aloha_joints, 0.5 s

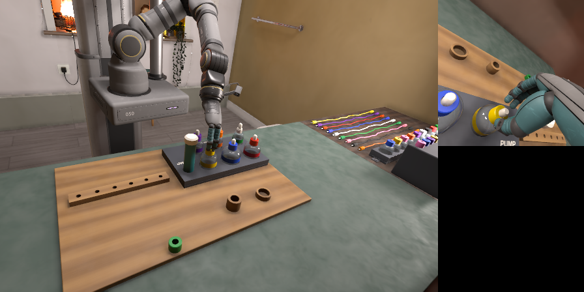R joints -83 51 -74 120 44 24 23, 479 72 843, 0 0 -100, 83 -56 0, 28, tips 13 19 104, 18 60 105, 4 60 105. Torso joints 496. Base. Camera 919 -292 1177, -64 57 -51, 60 79 13
[-1.443, 0.895, -1.284, 2.097, 0.766, 0.421, 0.409, 0.35, 0.013, 0.019, 0.104, 0.018, 0.060, 0.105, 0.004, 0.060, 0.105, 0.496, 0.000, 0.000, 0.000]

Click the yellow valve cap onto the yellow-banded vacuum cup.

[-1.447, 0.895, -1.289, 2.097, 0.764, 0.425, 0.411, 0.14, 0.013, 0.029, 0.104, 0.018, 0.048, 0.105, 0.004, 0.048, 0.105, 0.496, 0.000, 0.000, 0.000]
